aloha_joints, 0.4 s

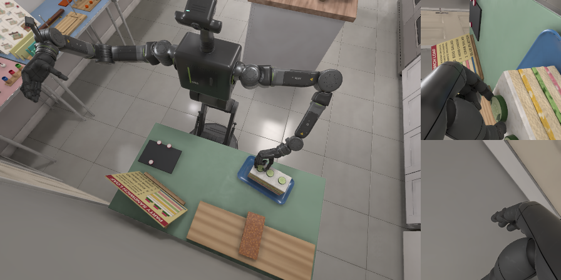R joints 69 73 -17 94 -81 60 -107, 476 -379 1474, 43 88 -18, 90 -43 5, 96, tips 15 -12 123, 21 106 124, 4 106 125, -13 107 122, -28 104 102. L joints 59 106 -100 113 -11 31 10, 302 419 961, 71 -1 -71, 2 100 0, 20, tips 15 -22 124, 15 -72 125, 7 -43 72, -9 -40 64, -21 -40 58. Torso joints 389. Base. Camera 683 306 1993, -38 -17 -91, -37 93 -2
[1.030, 1.854, -1.741, 1.973, -0.192, 0.542, 0.168, 0.21, 0.015, -0.022, 0.124, 0.015, -0.072, 0.125, 0.007, -0.043, 0.072, -0.009, -0.040, 0.064, -0.021, -0.040, 0.058, 1.199, 1.273, -0.302, 1.634, -1.407, 1.039, -1.875, 1.00, 0.015, -0.012, 0.123, 0.021, 0.106, 0.124, 0.004, 0.106, 0.125, -0.013, 0.107, 0.122, -0.028, 0.104, 0.102, 0.389, 0.000, 0.000, 0.000]

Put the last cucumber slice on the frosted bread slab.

[1.030, 1.848, -1.743, 1.975, -0.191, 0.535, 0.166, 0.18, 0.015, -0.025, 0.124, 0.015, -0.070, 0.125, 0.007, -0.044, 0.072, -0.010, -0.040, 0.064, -0.021, -0.040, 0.058, 1.198, 1.273, -0.303, 1.634, -1.407, 1.039, -1.875, 1.00, 0.015, -0.012, 0.123, 0.021, 0.106, 0.124, 0.004, 0.106, 0.125, -0.013, 0.107, 0.122, -0.028, 0.104, 0.102, 0.389, 0.000, 0.000, 0.000]
